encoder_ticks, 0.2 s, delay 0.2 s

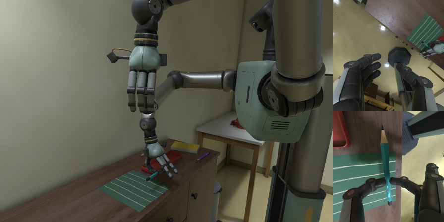R joints 89 21 -112 93 -65 14 11, 458 -63 872, -25 13 -96, -83 47 28, 7, tips 0 -14 129, 23 89 140, 0 10 130, -23 89 140. L joints 157 37 -139 106 -78 46 -129, 475 288 1255, 0 0 -100, 0 -100 0, 36, tips 0 28 145, 23 -26 147, 0 -26 147, -23 -26 147. Torso joints 787. Base. Camera 384 850 1359, 5 -98 -21, -100 -7 5
3062,2289,770,3102,1311,2208,2174,7,0,-14,129,23,89,140,0,10,130,-23,89,140,3834,2468,470,3257,1156,2577,585,36,0,28,145,23,-26,147,0,-26,147,-23,-26,147,787,0,0,2048

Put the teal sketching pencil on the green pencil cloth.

3020,2164,741,2891,1345,2281,2124,0,0,-10,127,23,90,140,0,3,127,-23,90,140,3834,2467,471,3257,1156,2578,586,37,0,28,145,23,-26,147,0,-26,147,-23,-26,147,786,0,0,2048
